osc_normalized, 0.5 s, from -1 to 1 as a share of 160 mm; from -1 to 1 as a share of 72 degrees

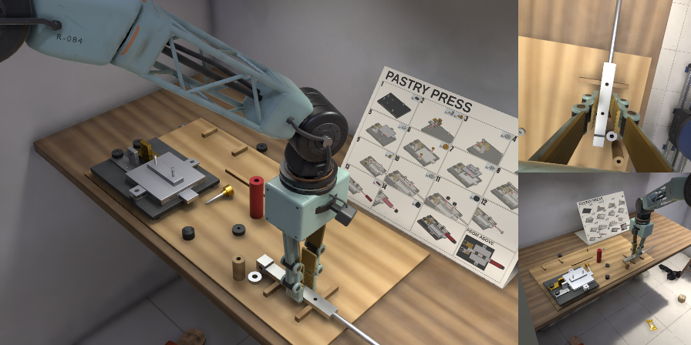R 952 -399 46, 0 -1 -100, -100 -1 0, 23. Base. Camera 382 -864 844, 56 57 -60, 71 -70 0

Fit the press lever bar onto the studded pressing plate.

[0.010, 0.226, 0.255, 0.000, 0.000, 0.000, 1.00, 0.000, 0.000, 0.000]
